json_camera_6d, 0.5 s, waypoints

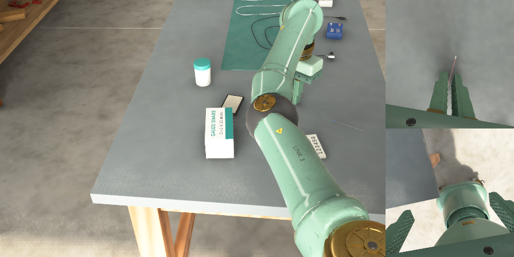R 461 21 712, 8 77 64, 99 4 -17, 110. L 247 -77 1068, 7 77 64, 70 42 -58, 7. Camera 657, -7 -77 -64
{"right": {"position": [0.461, 0.021, 0.712], "rotation": [0.152, -0.641, 0.753, 0.985, 0.039, -0.166], "gripper": 0.110}, "left": {"position": [0.247, -0.077, 1.068], "rotation": [0.714, -0.484, 0.507, 0.697, 0.420, -0.581], "gripper": 0.007}}

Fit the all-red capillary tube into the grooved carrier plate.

{"right": {"position": [0.461, 0.021, 0.712], "rotation": [0.152, -0.641, 0.753, 0.985, 0.039, -0.166], "gripper": 0.110}, "left": {"position": [0.247, -0.074, 1.069], "rotation": [0.714, -0.484, 0.506, 0.697, 0.420, -0.581], "gripper": 0.009}}
